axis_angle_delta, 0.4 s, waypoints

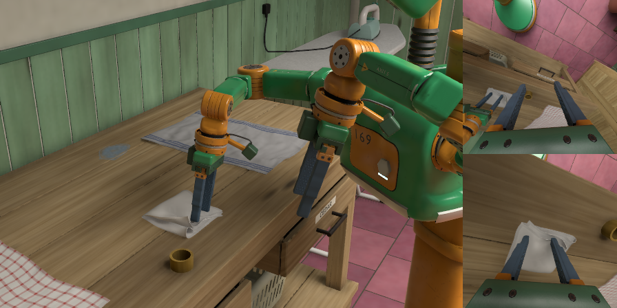R 373 -228 870, 17 0 -99, 68 72 12, 46. L 314 70 1037, 24 -11 -96, 43 90 0, 60. Camera 718 715 1451, -37 -83 -41, -92 40 0

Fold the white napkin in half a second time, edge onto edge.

right position: 0.5 0.5 -0.1; rotation: 0.99 -0.01 0.16 0.2; gripper: 6.5
left position: 0.0 0.0 0.0
